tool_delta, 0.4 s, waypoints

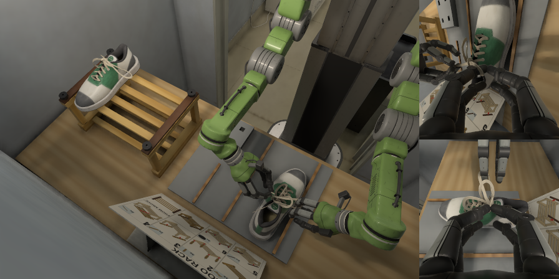R 134 889 316, 61 67 -41, -54 -3 -84, 0, tips 18 -4 144, 18 10 144, -18 14 147, -18 -21 147. L 226 899 247, -53 77 36, 64 64 -43, 0, tips 18 2 143, 18 -9 144, -18 -12 146, -18 11 146. Base. Camera 1024, -4 87 49, 100 4 0

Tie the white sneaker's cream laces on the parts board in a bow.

R513493497502493466500t500509495i500487494m500500500r500500500 L500500500t500496498i500512495m500500500r500500500 B500500500
